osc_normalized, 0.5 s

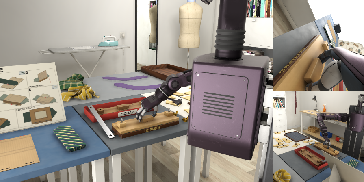R 432 -310 42, 36 -18 -92, 50 86 2, 60, tips 13 4 104, 20 76 106, 6 77 105, -9 36 47, -18 36 43. Base. Camera -64 623 485, 49 -83 -29, -86 -51 0

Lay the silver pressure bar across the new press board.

[0.000, 0.000, 0.000, 0.000, 0.000, 0.000, -0.67, 0.000, -0.014, 0.000, -0.004, 0.002, 0.000, -0.006, 0.007, 0.000, -0.001, -0.008, 0.041, 0.005, -0.017, 0.034, 0.000, 0.000, 0.000]
